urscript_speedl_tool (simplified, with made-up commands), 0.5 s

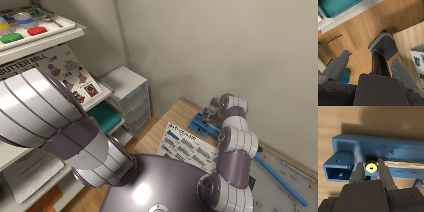R 377 811 472, 0 100 0, 92 0 -40, 32. L -349 514 241, -1 100 0, 96 0 27, 94. Base. Camera 905, 0 80 60, 100 0 0

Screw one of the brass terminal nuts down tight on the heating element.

right: speedl(in_tool([0.000, 0.000, 0.000, 0.00, 0.00, -2.17]), a=5)
right: rq_move(168)
left: speedl(in_tool([0.000, 0.000, 0.000, 0.00, 0.00, 0.00]), a=5)
left: rq_move(0)
set_base([0.000, 0.000, 0.000])
